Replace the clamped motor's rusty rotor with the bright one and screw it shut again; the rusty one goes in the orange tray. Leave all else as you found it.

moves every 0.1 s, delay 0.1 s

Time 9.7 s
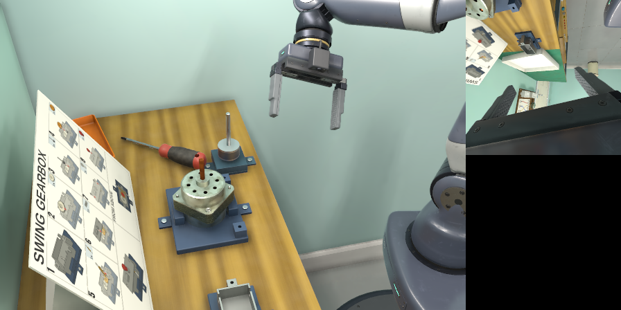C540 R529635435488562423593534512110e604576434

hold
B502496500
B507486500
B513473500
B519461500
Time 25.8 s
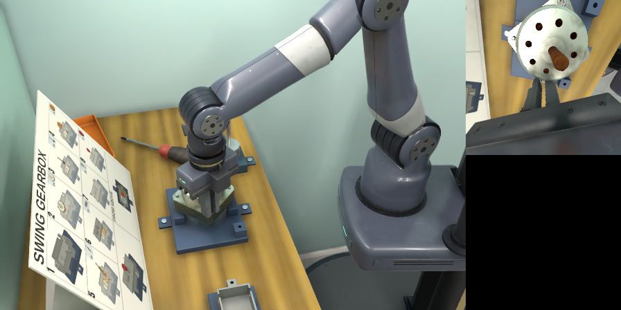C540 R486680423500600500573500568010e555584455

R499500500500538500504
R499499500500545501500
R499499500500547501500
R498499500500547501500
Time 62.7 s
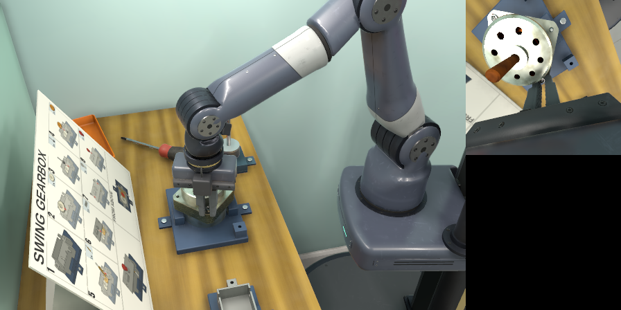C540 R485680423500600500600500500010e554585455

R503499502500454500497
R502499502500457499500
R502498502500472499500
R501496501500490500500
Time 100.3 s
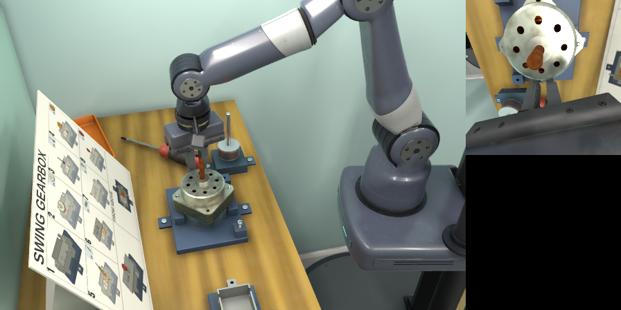C540 R478680452500600500407500462014e553584465

R502499501500546500500
R502500501500539500493
R501500500500508500500
R499500500500473500500
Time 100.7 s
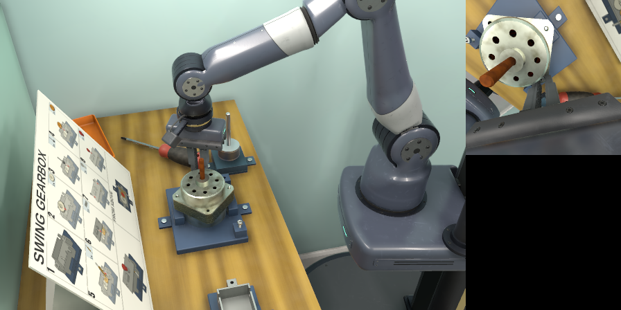C540 R479680452500600500402500520010e554584465

R498500500500456500500
R498500500500454500497
R499500500499454500497
R499500500499460500504
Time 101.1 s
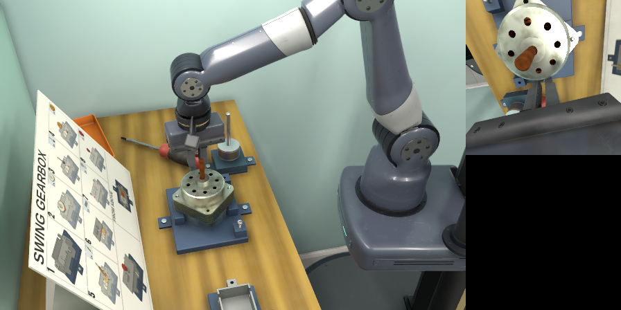C540 R478680452500600500409500459010e553584465

R501500500500492500500
R502500501500527500500
R502499501500544500500
R503499501500547500500
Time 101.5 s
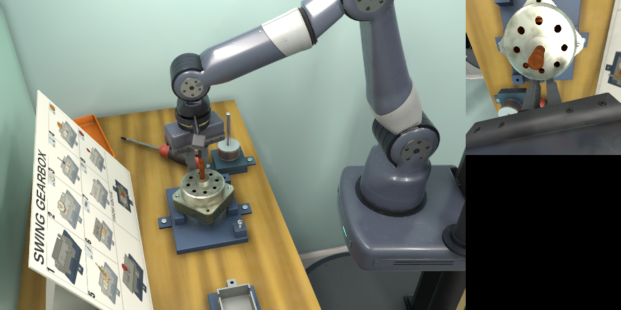C540 R478680452500600500407500462014e553584465

R503499501501546500500
R502499501501540500493
R501500500500507500500
R499500501499473500500
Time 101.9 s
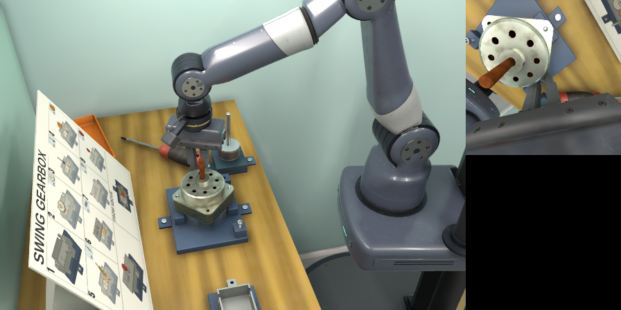C540 R479680452500600500402500520010e554584465

R498500500499456500500
R498500500500454500500
R499500500500453500497
R499500500500459500504
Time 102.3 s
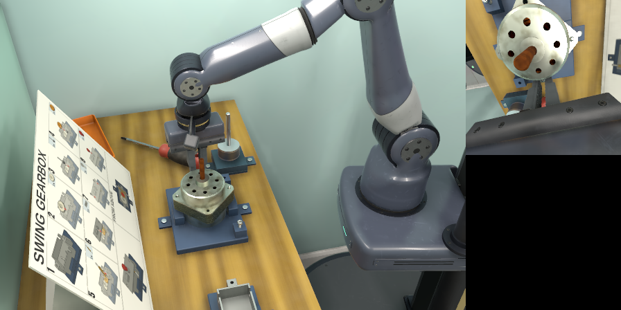C540 R478680452500600500409500460010e553584465

R501500500500491500500
R502499501500527501500
R502499502500543501500
R502499501500546500500
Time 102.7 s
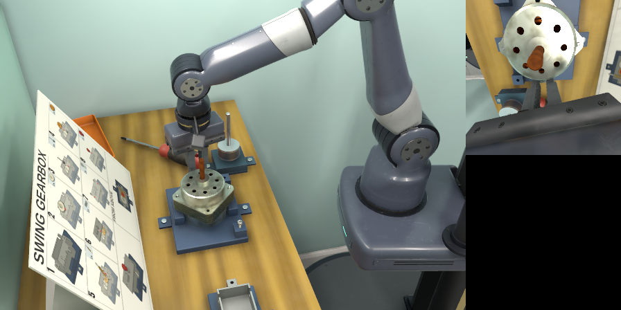C540 R478680452500600500407500462014e553584465

R503500500500547500500
R503500500500540500493
R501499501500508500500
R499499501500473500500
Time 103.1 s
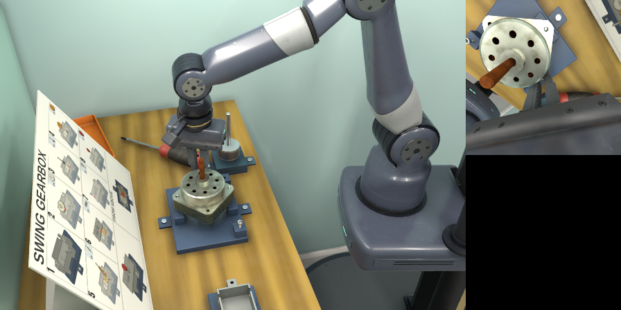C540 R479680452500600500402500520010e554584465

R498499501500456500500
R498499501500453500497
R498499500500454500497
R499499500500456500497
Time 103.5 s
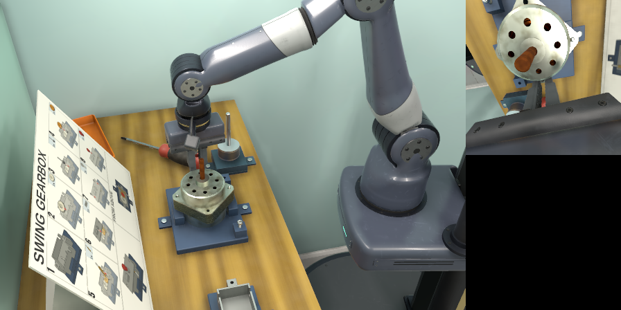C540 R478680452500600500409500459010e553584465

R500499500499472500497
R501499501500491500497
R501499501500499500500
hold
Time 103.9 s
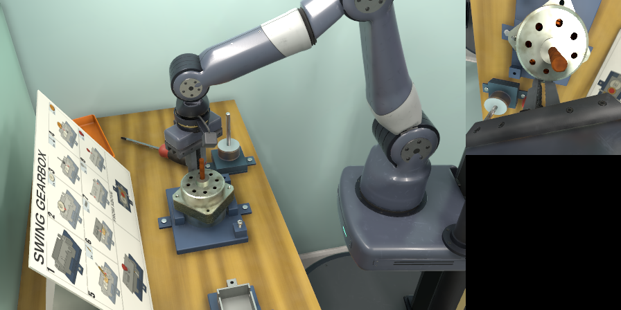C540 R478680452500600500427500431010e553584465

R501499501500500500497
R501499501500503500504
R502499502500520500500
R502499502500537500500
R503500501500545500500
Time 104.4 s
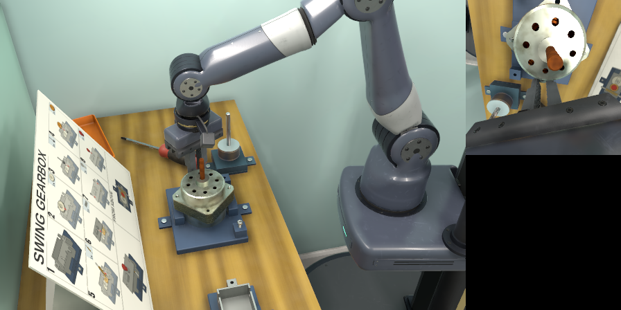C540 R478680452500600500419500441014e553584465

R503500501500547500500
R503499501501547500500
R502499501501541500493
R501500500500508500500
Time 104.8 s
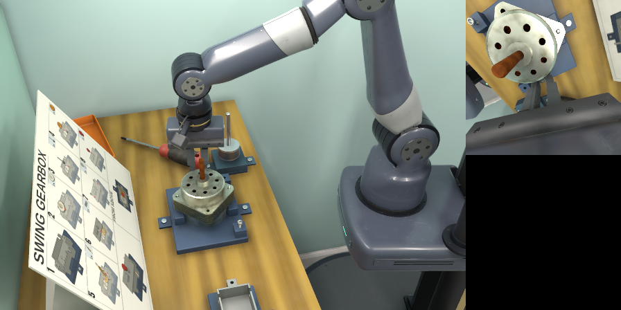C540 R479680452500600500400500505014e554584465

R499500500499472500500
R498500500499456500500
R498500500500454500500
R499500500500453500497
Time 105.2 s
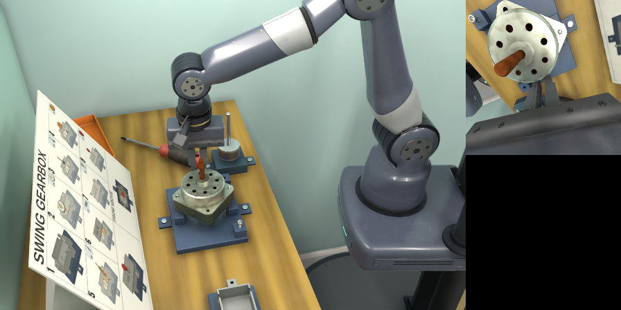C540 R479680452500600500401500484010e553584465

R499500500500460500504
R501500500500491500500
R502499501500527500500
R502499501500544501500
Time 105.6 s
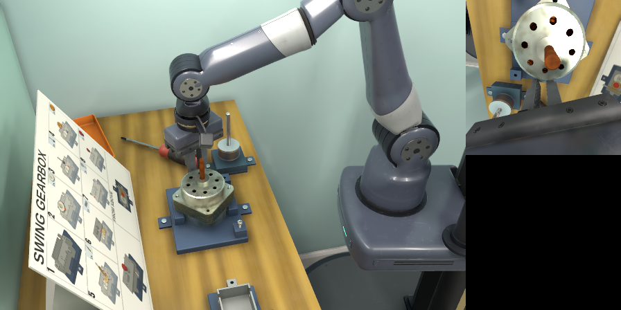C540 R478680452500600500419500441014e553584465

R502499501500547501500
R503500501500547500500
R503500501500540500493
R501500500500507500500
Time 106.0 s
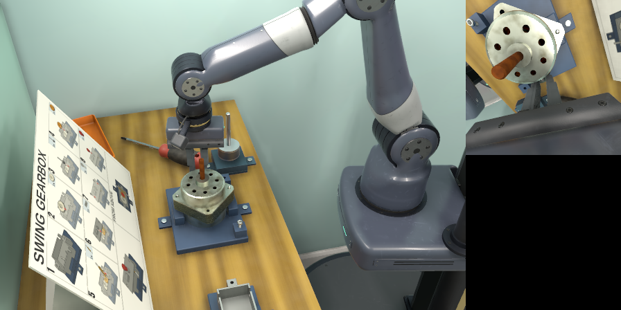C540 R479680452500600500400500505014e554584465

R499499500500473500500
R498499500500457500500
R498499500499454500496
R498499499499452500500
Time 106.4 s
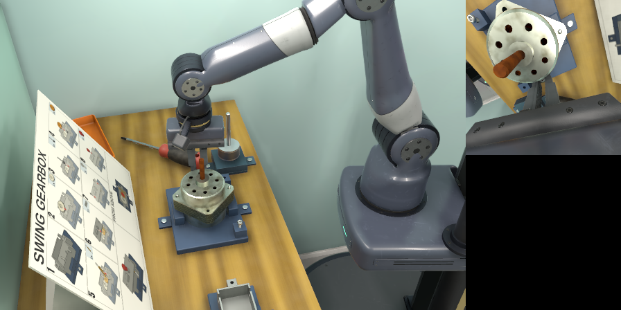C540 R479680452500600501401500485010e553584465

R499499499500460500510
R501499500500493500504
R502499501500527500500
R503499502500544500500
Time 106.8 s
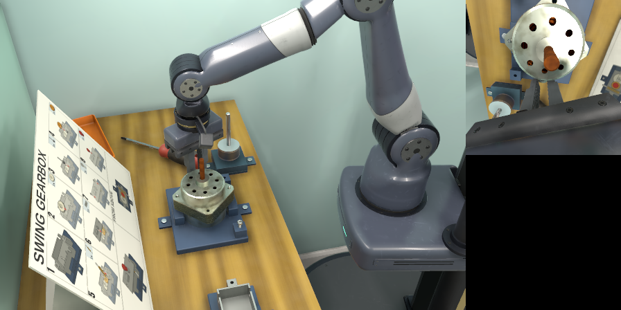C540 R478680452500600500419500442016e553584465

R503500502500547500500
R503500501500547501500
R502500500500540501493
R501499500500507500500
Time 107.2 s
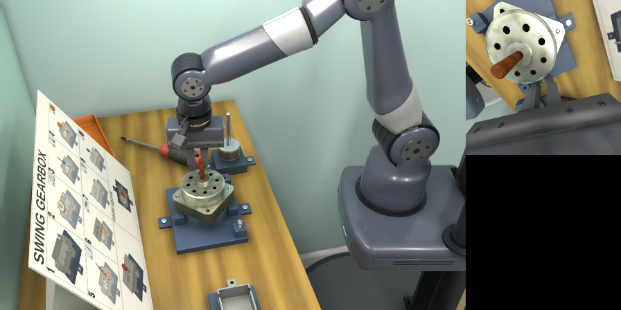C540 R479680452500600500400500506014e554584465

R499499501500473499500
R498499500500457500500
R498499500500453500497
R498499500500453500500
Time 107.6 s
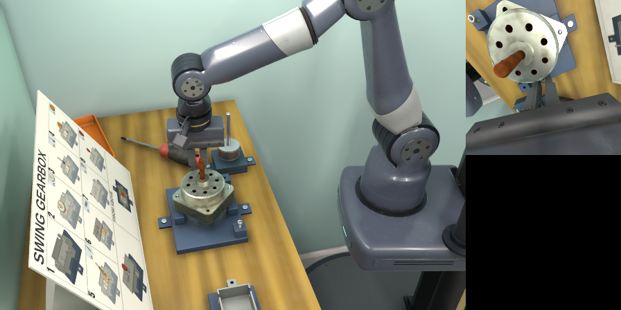C540 R479680452500600500401500484010e554584465

R499499500499460500504
R501499500500492500500
R502499501500526500500
R503499501500543500500
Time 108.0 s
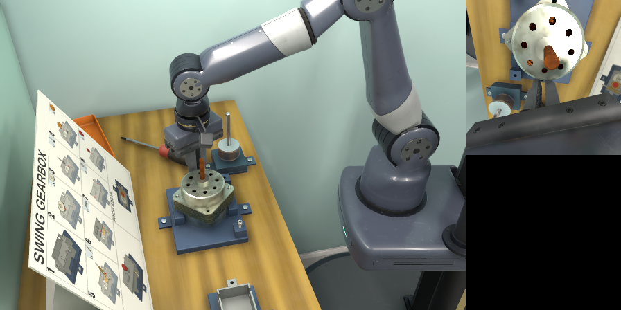C540 R478680452500600500419500442010e553584465

R503499501500547500500
R503500501500548500500
R503500501500541500493
R501500501500508500500
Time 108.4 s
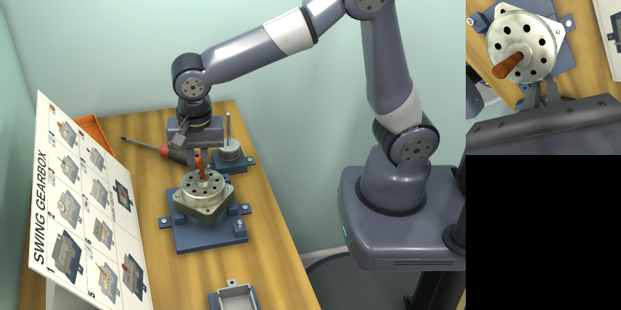C540 R479680452500600500400500505014e554584465

R499499501500473500500
R498499500500456500500
R498499500500454500497
R499499500500454500497
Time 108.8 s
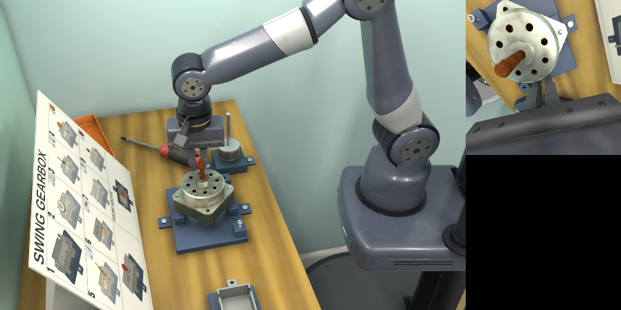C540 R479680452500600500401500484010e553584465

R499499500500459500504
R501499500500492500500
R502499501500527500500
R503500501500544500500
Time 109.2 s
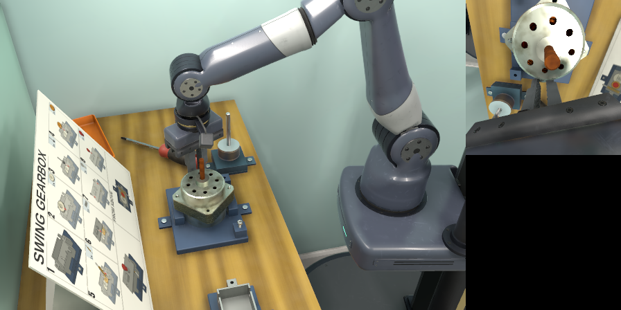C540 R478680452500600501419500442014e553584465

R503500501500546500500
R503500501500547501500
R502499501500540501493
R501499501500508500500
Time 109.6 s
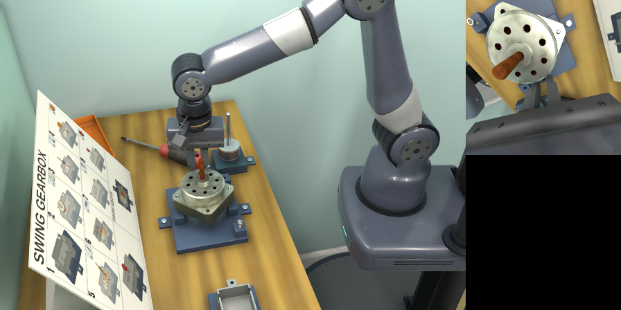C540 R479680452500600500400500505014e554584465

R499499501500473499500
R498500500500457499500
R498500500499454500500
R499500500499454500500
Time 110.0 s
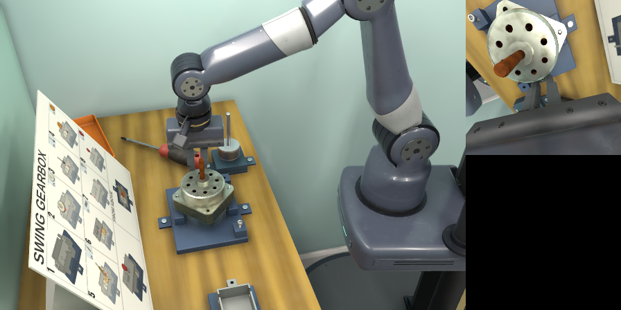C540 R478680452500600500401500484014e553584465

R499499500500461500503
R501499501500492500500
R502499501500526501500
R502499501500543501500
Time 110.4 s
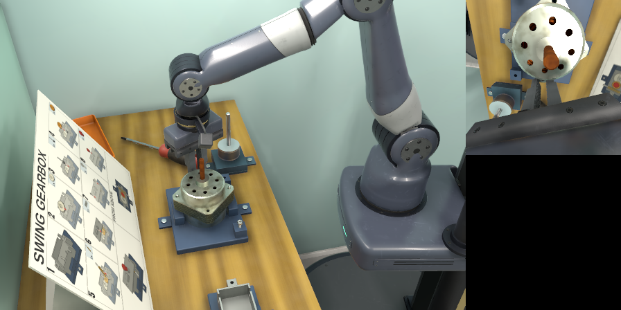C540 R478680452500600500419500442013e553584465

R502500501500546500500
R503500501500547500500
R503500500500541500493
R501499500500508500500
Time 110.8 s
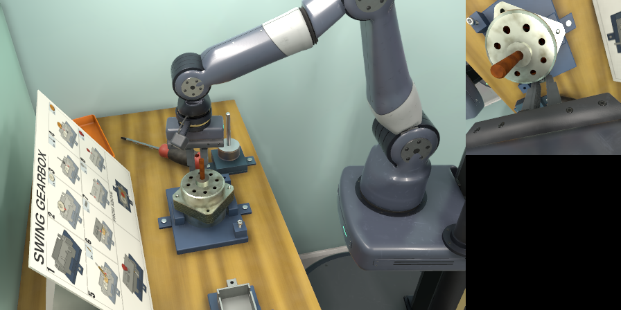C540 R479680452500600500400500504013e554584465

R499499501500473500500
R498499501500457500500
R498499500500454500500
R499499500500454500497
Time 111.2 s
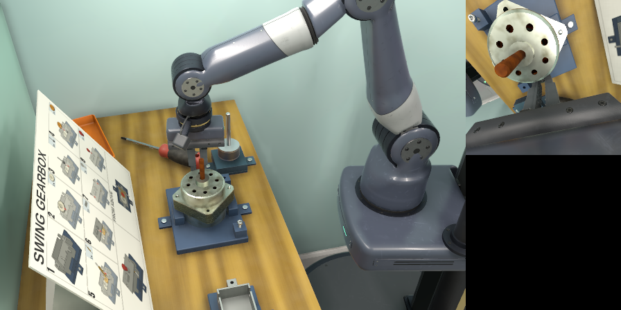C540 R479680452500600500401500483010e553584465

R499499500500456500497
R500499500500472500500
hold
hold
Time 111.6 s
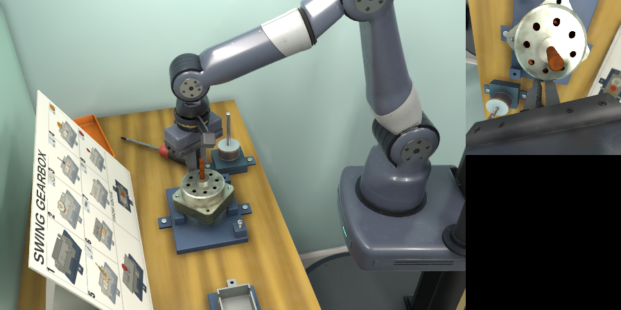C540 R478680452500600500426500432010e553584465

hold
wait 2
R502500502500519500510
R503500502500539500504
R503499501500547500500
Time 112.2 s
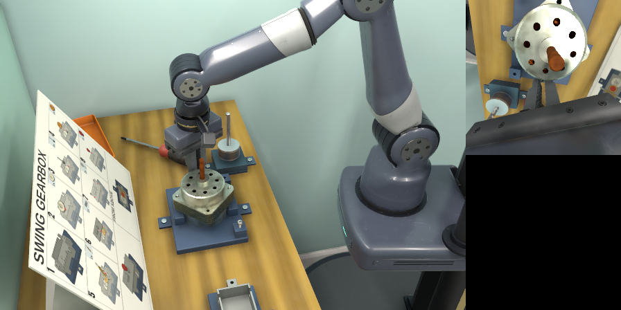C540 R478680452500600500420500440013e553584465

R503499501500546500500
R503500501500547500500
R502500500500540500493
R501499500500508500500
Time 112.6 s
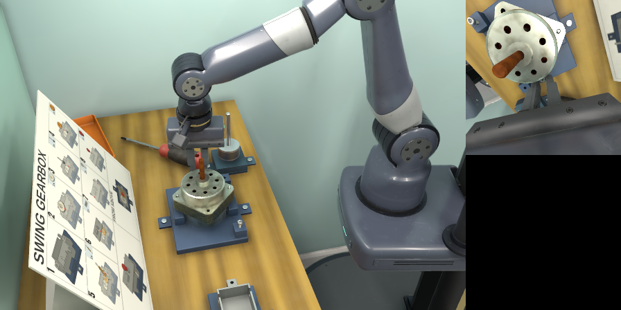C540 R479680452500600500400500505014e554584465

R499499500500473500500
R498499500500457500500
R498499500500454500496
R499499500499453500500
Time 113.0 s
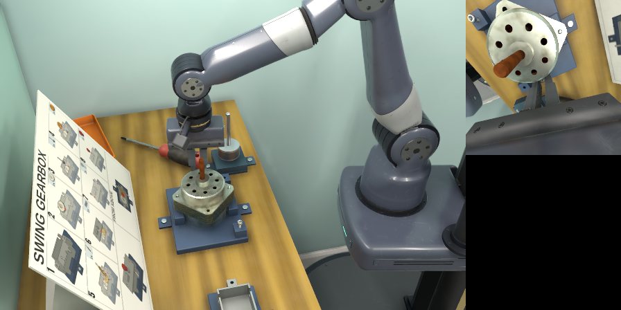C540 R479680452500600500401500484010e553584465

R499499499499460500510
R501499500500492500504
R502499501500527500500
R503499502500544500500
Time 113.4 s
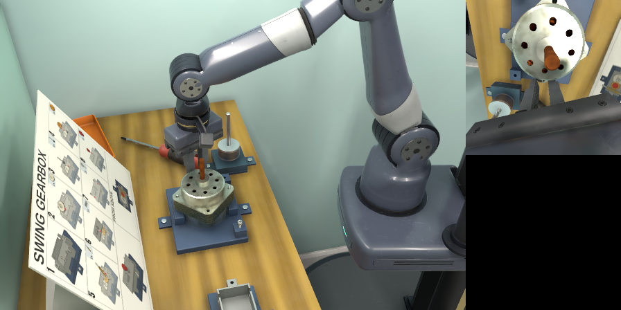C540 R478680452500600500419500441018e553584465

R503500502500546500500
R503500501500547500500
R502500500500540500493
R501499500500508500500
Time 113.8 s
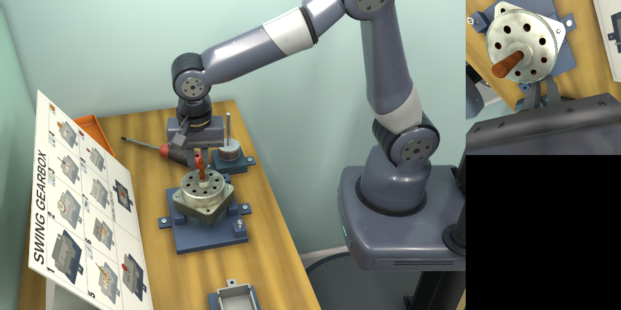C540 R479680452500600500400500504014e554584465

R499499500500473500500
R498499500500457500500
R498499500500453500497
R499499500500453500497
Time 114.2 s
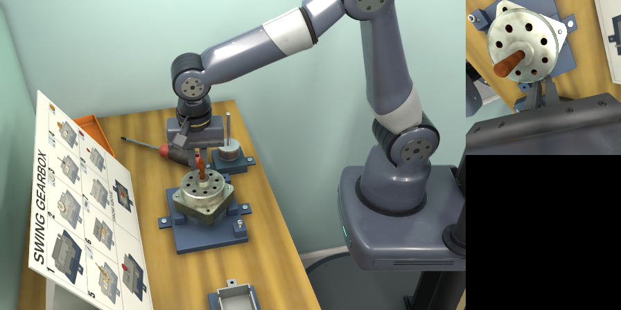C540 R479680452500600500401500484010e553584465

R499499500500460500504
R501499500500492500500
R502499501500527500500
R503500501500543500500
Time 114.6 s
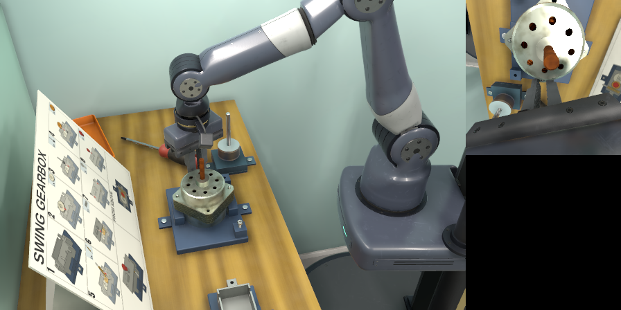C540 R478680452500600501419500442014e553584465

R503500501500546501500
R503499501500547501500
R502499501500540500493
R501500501500509500500
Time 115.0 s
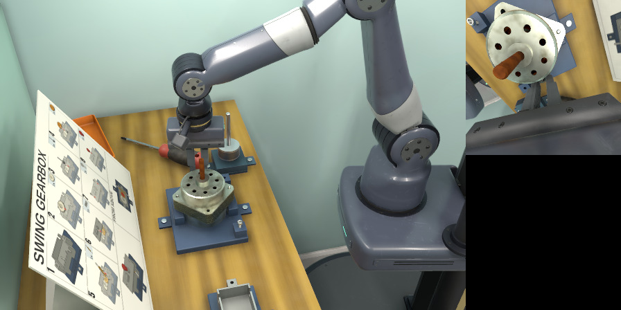C540 R479680452500600500400500504014e554584465

R499500501500473500500
R498500500500457500500
R498500500500454500497
R498500500500453499497
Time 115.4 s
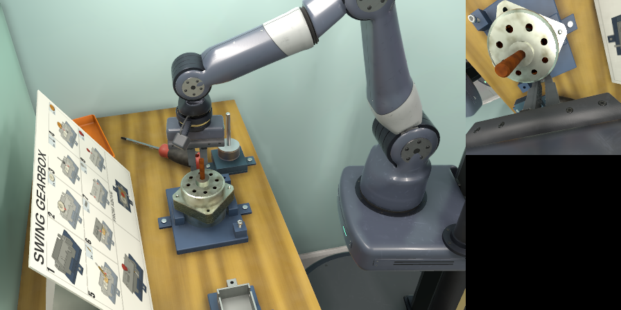C540 R479680452500600500401500484010e554584465

R499500500500460499504
R501500501500492500500
R502500501500526501500
R502499501500544501500
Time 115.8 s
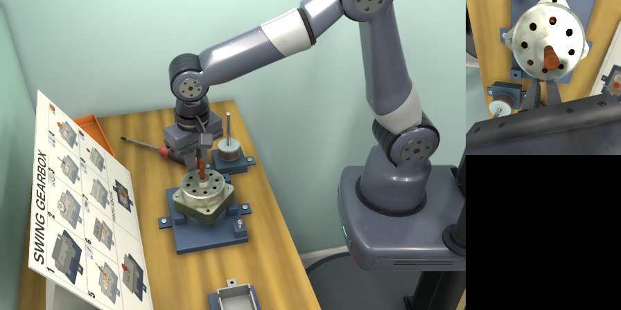C540 R478680452500600501419501441014e553584465

R503499501500547500500
R503499501500547500500
R502500500500540500493
R501500500500507500500
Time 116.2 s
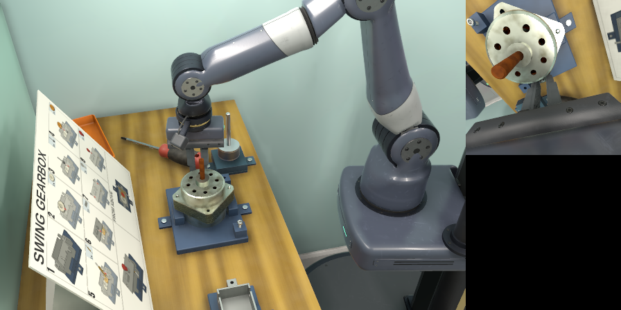C540 R479680452500600500400500505014e554584465

R500500501500473500500
R498499501500457500500
R498499501499453500500
R498499500499452500497
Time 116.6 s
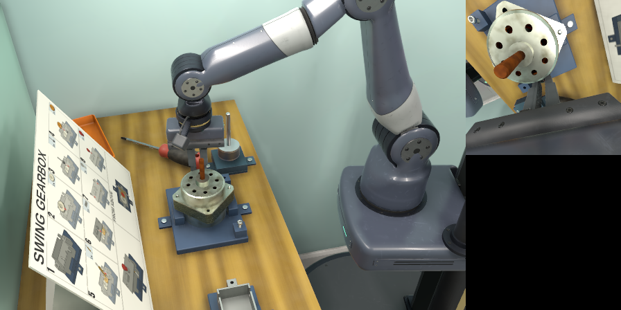C540 R479680452500600500401500485010e553584465

R499499500500459500504
R500499501500492500500
R502500501500527500500
R503500501500543501500
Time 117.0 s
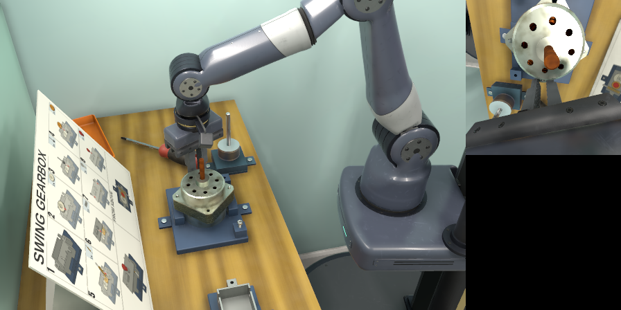C540 R478680452500600500419500442014e553584465

R503499501501546501500
R503499501500547500500
R502500500500540500493
R501500501500507500500
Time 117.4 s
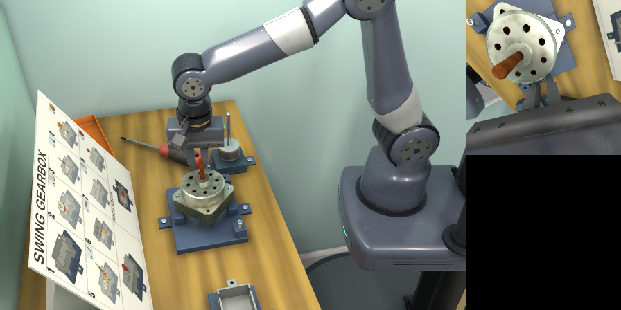C540 R479680452500600500400500506014e554584465

R499500500500472500500
R498500500500457500500
R498500500500454500500
R498500500499453500497
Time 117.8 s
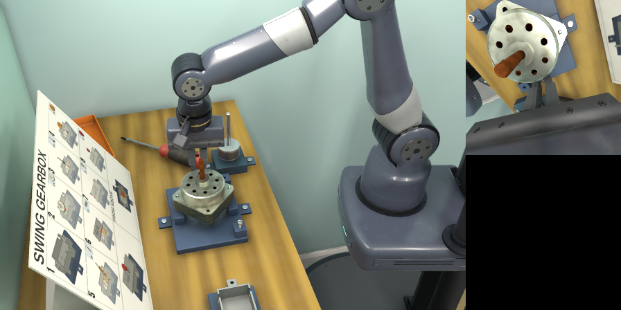C540 R479680452500600500401500484010e553584465

R499500500499460500504
R501500500500491500500
R502499501500527500500
R502499501500543500500
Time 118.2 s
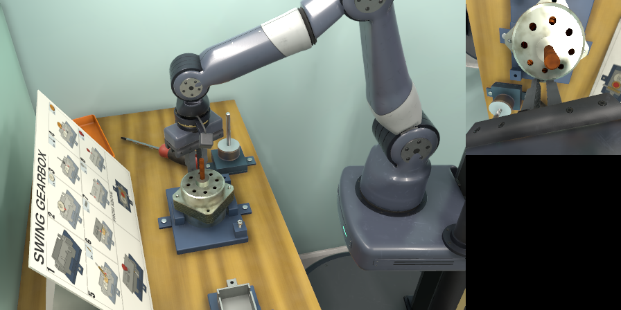C540 R478680452500600500419500442014e553584465

R503499502500546500500
R503500501501546500500
R502500500501540500493
R501500500500508500500
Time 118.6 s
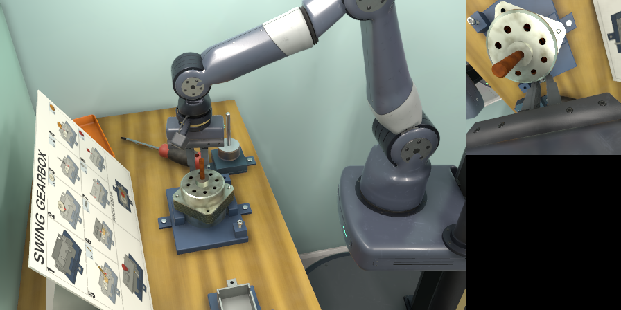C540 R479680452500600500400500504014e554584465

R499499501499474501500
R498499501499457500500
R498499500500453500497
R498499500500454500497
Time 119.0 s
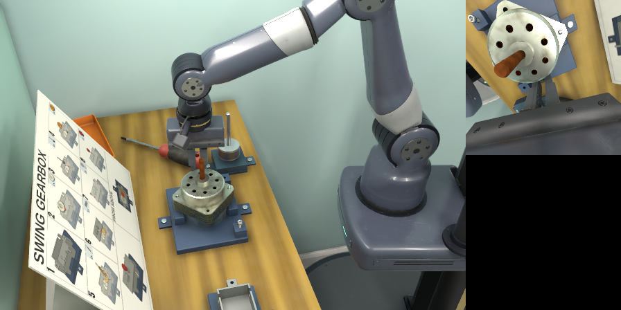C540 R479680452500600500401500484010e553584465

R499499500500457500500
R500499500500473500497
R501499501500490500497
R501499501500499500497
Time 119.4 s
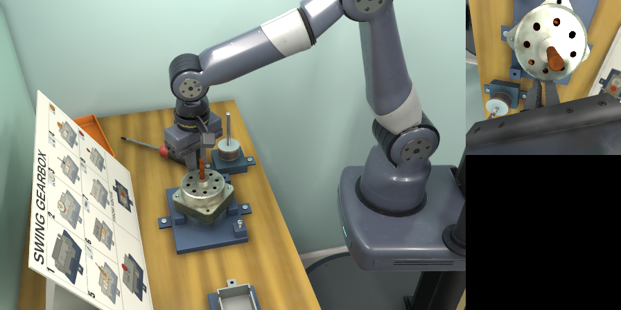C540 R478680452500600500427500432010e553584465

R501499501500500500497
R501499501500500500497
R501499501500501500497
R501499501500501500497
R501499501500500500497
